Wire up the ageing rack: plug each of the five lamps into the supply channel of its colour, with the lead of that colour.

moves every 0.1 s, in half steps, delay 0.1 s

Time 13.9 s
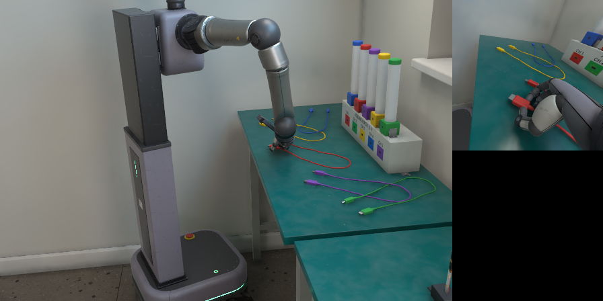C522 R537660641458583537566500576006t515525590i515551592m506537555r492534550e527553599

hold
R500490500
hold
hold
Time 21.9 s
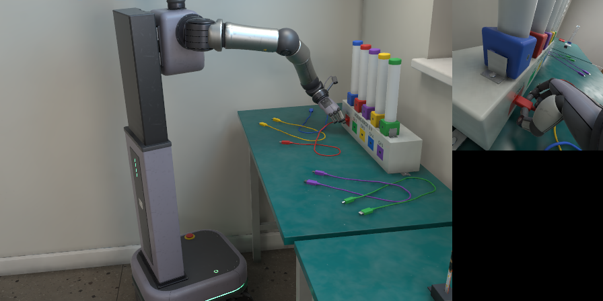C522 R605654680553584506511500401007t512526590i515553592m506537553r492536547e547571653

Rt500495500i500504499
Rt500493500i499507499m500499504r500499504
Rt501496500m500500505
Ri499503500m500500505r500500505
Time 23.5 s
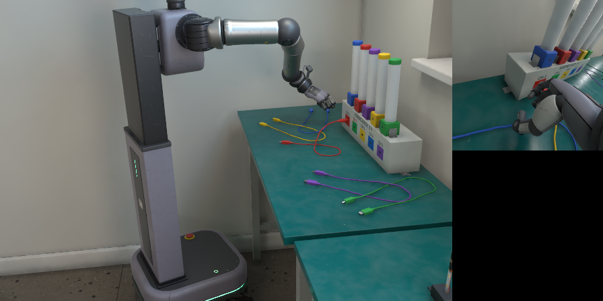C522 R593646708539584537569500428017t514519590i514560591m506537562r492534555e548562653

R465502617501424498500
R465508615502424499500
R468520610502430499500
R473532600502438499500
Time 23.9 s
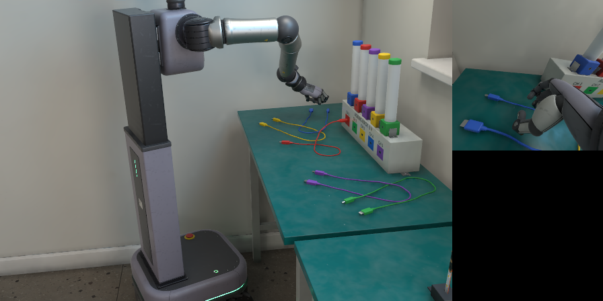C522 R587647729520583552593500464017t514519590i514560591m506537562r492534555e547562659

R483542577502458499500
R493544550
R496532524502492499500
R498516509
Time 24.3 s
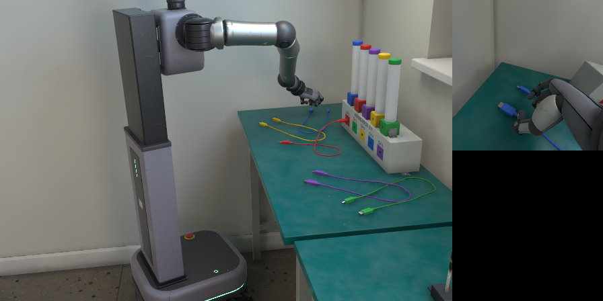C522 R584654739510583555598500482017t514519590i514560591m506537562r492534555e546568665

hold
R498498501500500500500
hold
hold
R500508508
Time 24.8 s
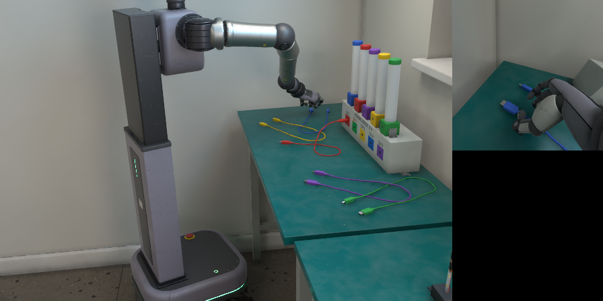C522 R584655739510583555598500483017t514519590i514560591m506537562r492534555e546569666

R502518516
R504530522
R502536522
R501536518
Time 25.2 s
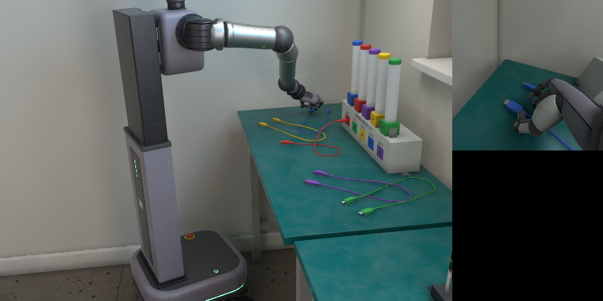C522 R585659742510583555598500483017t514519590i514560591m506537562r492534555e545571668

R499532513
R500520506
hold
hold
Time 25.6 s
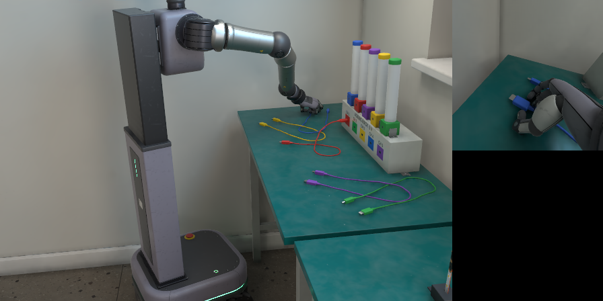C522 R585663744510583555598500483016t514519590i514560591m506537562r492534555e542577672

Rt500504500i500496500
R498500501498500501500t500505500
Ri500495500
Ri501496500
Ri501495500
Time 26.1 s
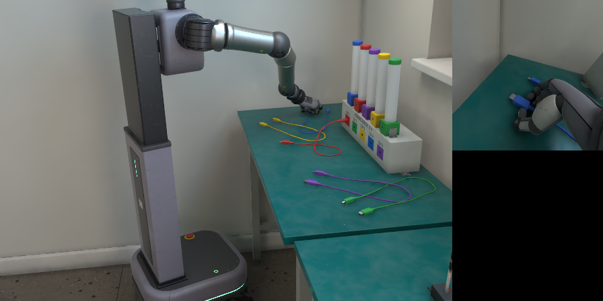C522 R585664744510583555598500483011t515523590i514556591m506537562r492534555e542576672

Rt500502500
Rt500503500i500496500
Rt500501500i499500500
Rt500502499i500497499m500500499
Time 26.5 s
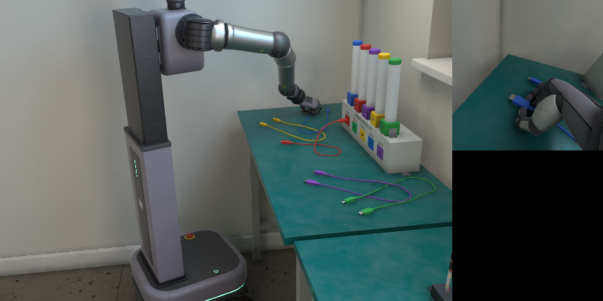C522 R585664744510583555598500483007t515525590i515551592m506537562r492534555e542576672

Rt500504498i501495498m500500497r500500498
hold
R498494501t500502499i501497499m500500497r500500497
R498488501m500500497
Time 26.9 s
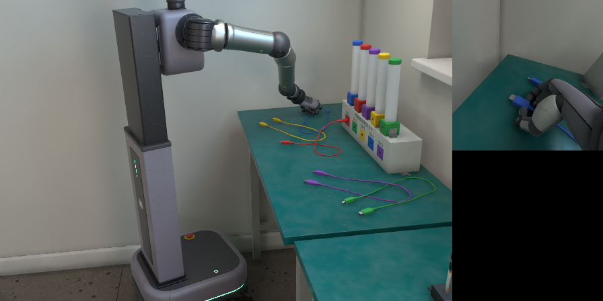C522 R585664744510583555598500483006t515525590i515551591m506537559r492534553e542576672

R499478498r500500498e507488488
R497472497m500500498r500501498
R497468495
R497470495
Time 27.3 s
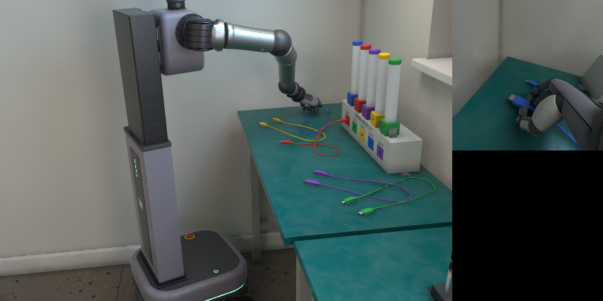C522 R585660743510583555598500483006t515525590i516551592m506537557r492535551e544574670

R499478496
hold
hold
hold
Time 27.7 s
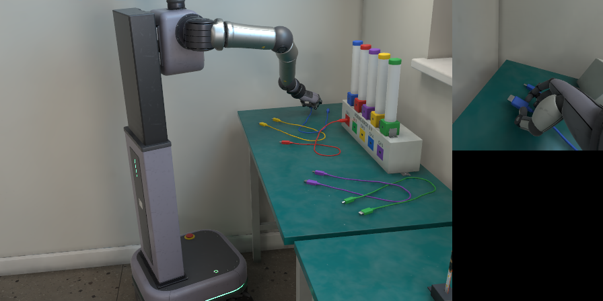C522 R585657743510583555598500482006t515525590i516551592m506537557r492535550e544571669

hold
R481488499
R464478491500502500500
R454458467500508500500
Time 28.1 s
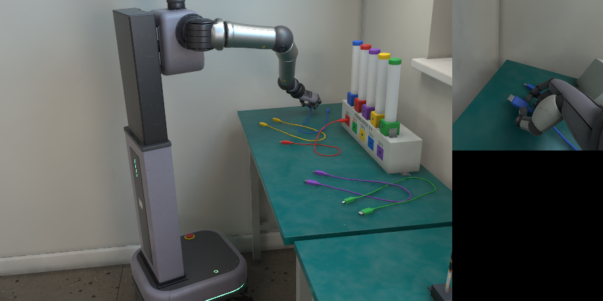C522 R583656743510583555598500482006t515525590i516551592m506537557r492535550e545570668

R452446438500518500500
R473440406500528500500t500503499i500496498r500500499
R493444384499536498500m500500499
R513452370498540499500t500504499i500495498m500500498r500501498e508462409
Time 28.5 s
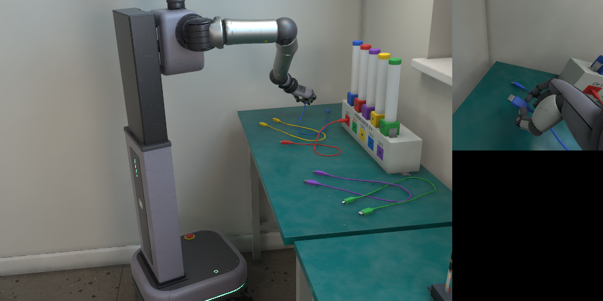C522 R578647729518583553595500469006t515525590i515551592m506537556r492535550e548561658

R519460364498542501500t500505498i501494498
R521468362498542501500t500506497i501494497m500500498r500501498
R520474360498544501500t500507497i501494497m500501498
R520480360498544501500
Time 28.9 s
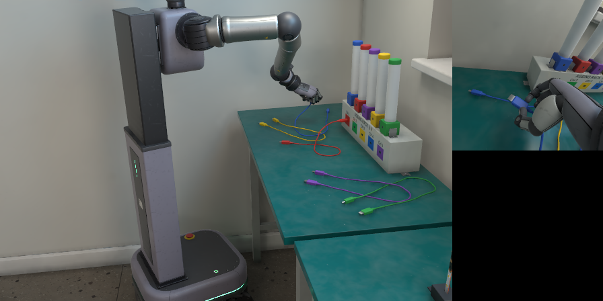C522 R582641708528583547586500449006t515525591i515550592m506537554r492536548e548557645

R520486360498544501500
R520492360498544501500t500506497e478498417
R520496360498544499500t500504498i501496498e473502416
R523500361498544499500t500503499i501497499m500499501r500500501
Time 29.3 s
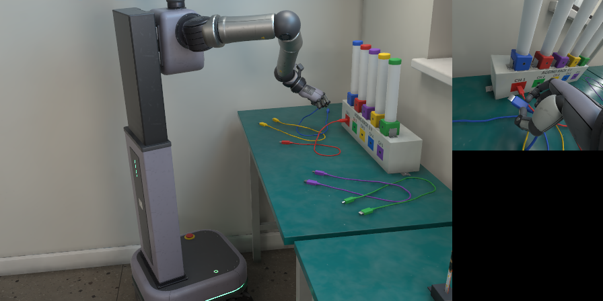C522 R586639680541584536568499426006t515525591i515550592m506538553r492536547e544555627

R523504361498544501500m500499502r500499501
R523510361498544501500r500499502
R521516362498544501500m500500502
R521522362498544501500
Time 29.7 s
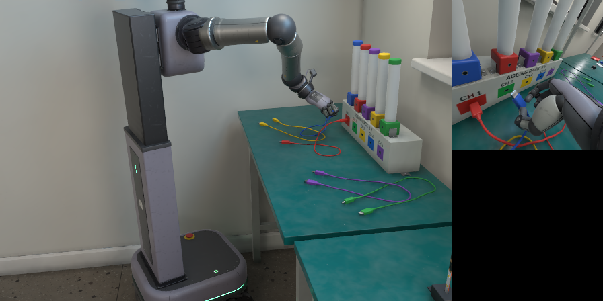C522 R591641656548584524546499411006t515525591i516550592m506537555r492535549e539556615

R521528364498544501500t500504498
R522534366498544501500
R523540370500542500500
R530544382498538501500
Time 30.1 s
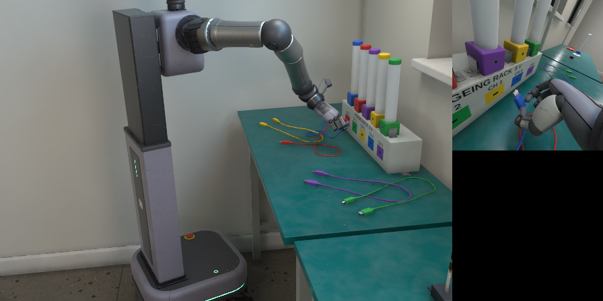C522 R595647632552585511522499402006t515525590i516550592m506537556r492535549e535558609

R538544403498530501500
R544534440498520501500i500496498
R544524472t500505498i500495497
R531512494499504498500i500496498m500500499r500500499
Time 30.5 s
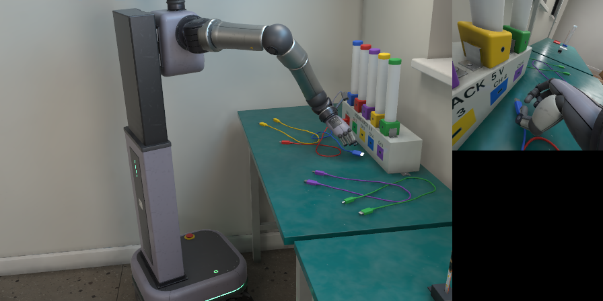C522 R602653619553585503508498400001t515529589i516547590m506537556r492535549e537562612

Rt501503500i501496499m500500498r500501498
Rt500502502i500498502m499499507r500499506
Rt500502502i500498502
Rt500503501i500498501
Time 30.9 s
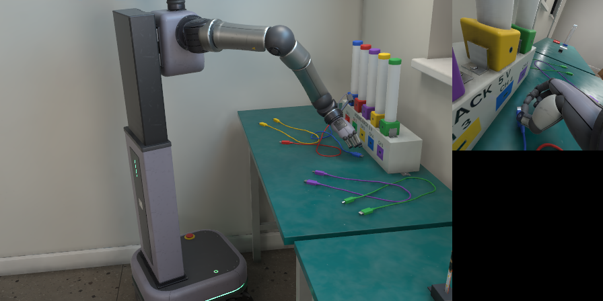C522 R605654619554584502508498400000t515531590i516544591m505536558r492534551e538563614

Rt500504500i500498500m500501502
Rt500504500
Rt500500499
Rt500500499i500498499
Rt500496500i500503500
Rt500491501i499511500
Rt499487501i498516500
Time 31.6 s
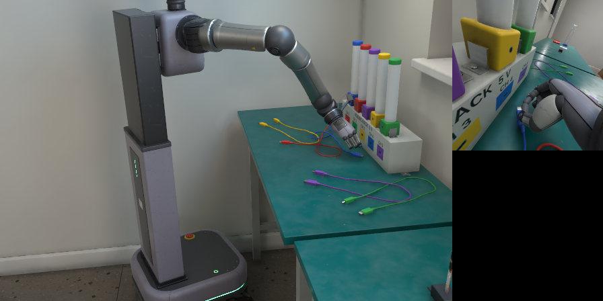C522 R604654619554584502508498400000t515531590i516545592m505537562r492534555e538563614

Rt499489501
hold
Rt500497499
Rt500499499
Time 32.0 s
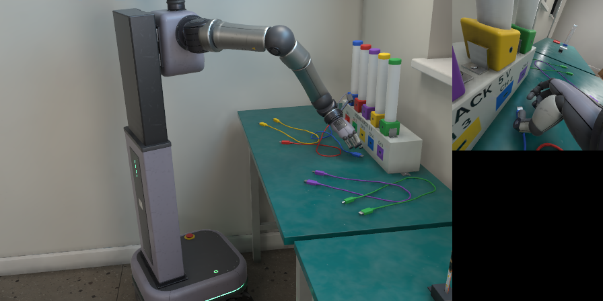C522 R604654619554584502508498400016t514519591i514559592m505537562r492534555e538563614

R496496501
R490488501
R479482499
R460482498
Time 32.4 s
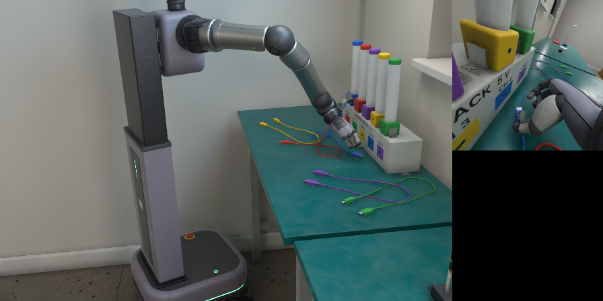C522 R603653619553584502508498400016t514519590i514560592m505537562r492534555e538562612

R445486496
R443492497
R454494498
R471496500
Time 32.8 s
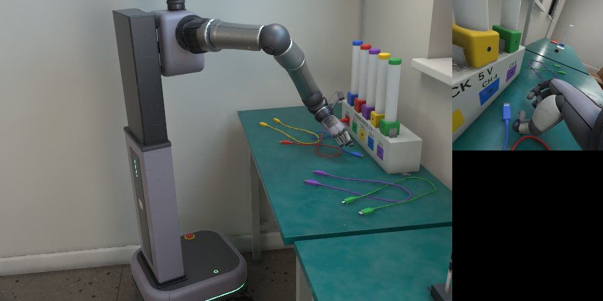C522 R595651618554584503508498400016t514519590i514560592m505537562r492534555e534561607

hold
hold
hold
R499498502500502500500t500501500i500499500
R497494513501512502500
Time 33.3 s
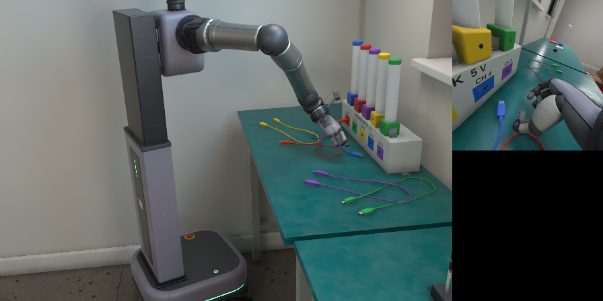C522 R593651618554584502507498400016t514519590i514559592m505537562r492534555e533560605

R497492528502524506500t501504499i501496498m500500499r500500499
R500494548503542510500t500502500i500499500m500500501r500499500
R502502560503552512500t500502499i500497499m500500499r500500499
R507518550503544510500t500501501i500498501m500500501r500500501
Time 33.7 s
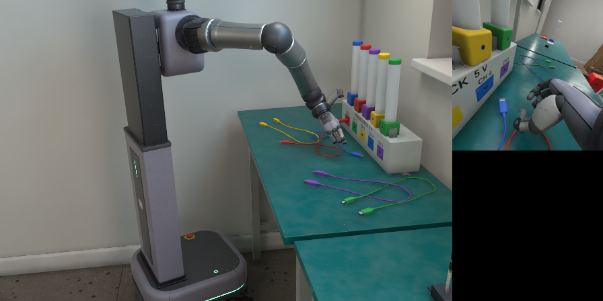C522 R593651623549587493487499401012t514522590i514557591m505537562r492534555e538560614

R510530530502528508500t501500500i500498500m500500499
R508526512t501503499i501496499m500500499r500500499
R503514503t500500499i500499500m500500501r499500500
Rt500502499i501497499m501500500r500500499
